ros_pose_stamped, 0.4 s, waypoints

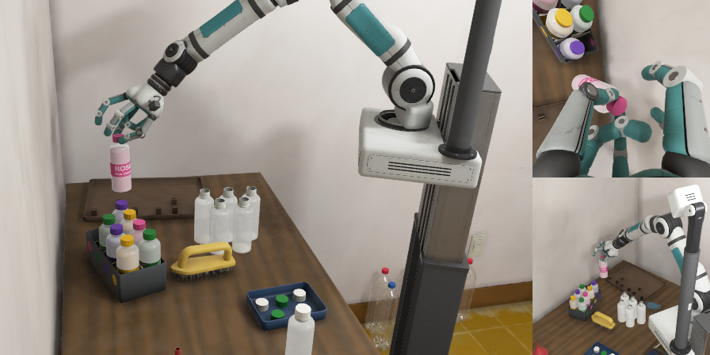R 776 194 298, 53 41 -74, 80 -54 27, 50, tips 0 -19 146, 55 -17 147, 34 46 146, -15 17 148, 20 6 93. Base. Camera 226 1565 854, 11 -90 -41, -99 -15 6
pose: {position: {x: 0.7762, y: 0.1941, z: 0.2983}, orientation: {x: -0.802, y: -0.478, z: -0.356, w: 0.041}}
gripper: {position: 0.0501}
thumb: {thumb_x: 0.0000, thumb_y: -0.0193, thumb_z: 0.1458}
index: {index_x: 0.0548, index_y: -0.0175, index_z: 0.1471}
middle: {middle_x: 0.0336, middle_y: 0.0462, middle_z: 0.1464}
ring: {ring_x: -0.0149, ring_y: 0.0170, ring_z: 0.1480}
little: {little_x: 0.0201, little_y: 0.0064, little_z: 0.0926}
base: {forward: 0.0000, left: 0.0000, turn_left: 0.000}

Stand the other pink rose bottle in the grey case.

pose: {position: {x: 0.7806, y: 0.2970, z: 0.3133}, orientation: {x: -0.762, y: -0.537, z: -0.357, w: 0.058}}
gripper: {position: 0.0350}
thumb: {thumb_x: 0.0000, thumb_y: -0.0104, thumb_z: 0.1414}
index: {index_x: 0.0548, index_y: -0.0176, index_z: 0.1472}
middle: {middle_x: 0.0333, middle_y: 0.0457, middle_z: 0.1463}
ring: {ring_x: -0.0082, ring_y: 0.0054, ring_z: 0.1419}
little: {little_x: 0.0204, little_y: 0.0058, little_z: 0.0922}
